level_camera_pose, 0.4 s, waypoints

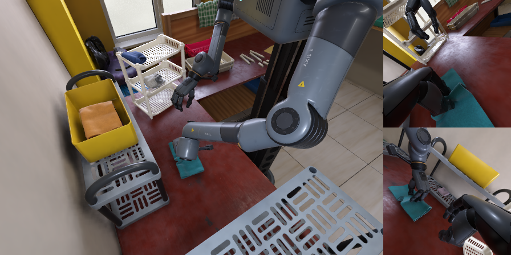R -54 606 666, -13 98 -17, -75 -21 -62, 28, tips 17 25 124, 26 69 125, 6 69 125, -15 69 121. L -53 721 474, -1 100 2, 36 2 -93, 5, tips 16 -30 124, 24 -50 125, 6 -52 125, -13 -48 121. Base. Camera 743, -2 75 66, 100 3 0
R487652417487598483425479438028t500500500i500500500m500500500r500500500 L487680368499600502536502407005t500500500i500500500m500500500r500500500 B500500500

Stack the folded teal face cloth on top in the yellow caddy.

L487677368500600502536502407000t502476492i499513495m500507497
